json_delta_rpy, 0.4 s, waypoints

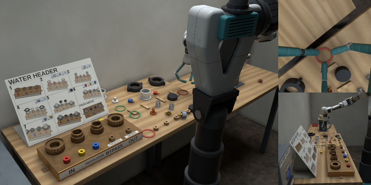R 526 -368 48, -4 -6 -100, -52 85 -3, 31, tips 0 -20 168, 20 11 168, -20 11 168. Base. Camera -590 666 787, 75 -46 -47, -52 -85 1

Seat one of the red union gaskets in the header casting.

{"arm": {"position": {"x": -0.6, "y": 0.0, "z": -39.6}, "rotation": {"roll": -0.4, "pitch": -0.3, "yaw": -0.8}, "grip": 0.07, "thumb": {"thumb_x": 0.0, "thumb_y": 6.5, "thumb_z": -3.0}, "index": {"index_x": -7.1, "index_y": -3.8, "index_z": -2.9}, "middle": {"middle_x": 7.1, "middle_y": -3.6, "middle_z": -3.1}}}
